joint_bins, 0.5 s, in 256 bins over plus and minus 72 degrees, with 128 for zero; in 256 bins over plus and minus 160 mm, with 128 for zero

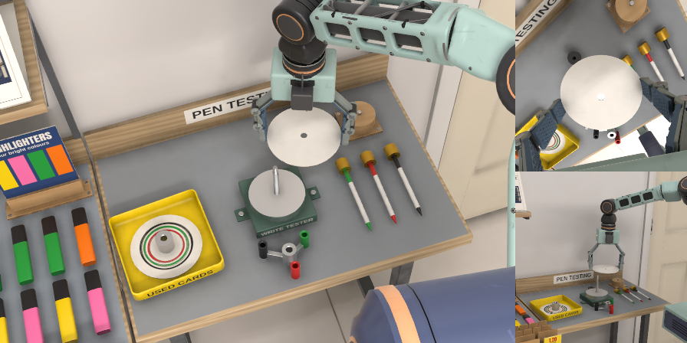R joints 24 53 59 84 -47 70 60, 585 110 131, 0 0 -100, -32 -95 0, 122. Torso joints 310. Base. Camera -150 302 1159, 55 -8 -83, -23 -97 -6

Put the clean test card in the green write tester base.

121 124 129 139 128 123 143 222 128 128 128 128
